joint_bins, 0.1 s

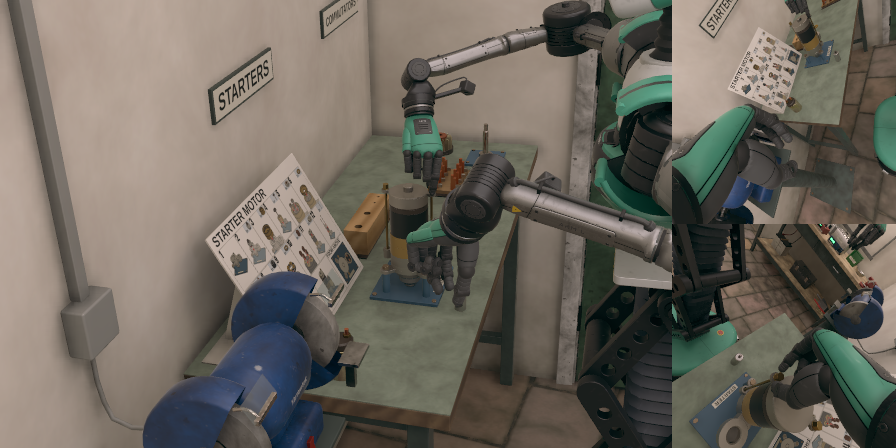R joints 93 58 -102 94 128 -72 -84, 423 -195 243, 0 0 -100, -34 94 0, 5, tips 15 32 124, 15 63 126, 7 42 69, -10 41 62, -22 40 56. L joints 102 120 -90 130 116 -72 -41, 273 370 343, 0 0 -100, -64 77 -1, 24, tips 15 -27 124, 23 -67 125, 6 -66 125, -10 -41 66, -21 -39 60. Torso joints 393. Base. Camera 74 1404 956, 29 -85 -44, -95 -30 -5

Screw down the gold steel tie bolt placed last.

128 116 128 117 127 108 101 14 128 128 128 128 128 128 128 128 128 128 128 128 128 128 129 128 128 128 128 128 128 128 65 128 128 128 128 128 128 128 128 128 128 128 128 128 128 128 128 128 128 128
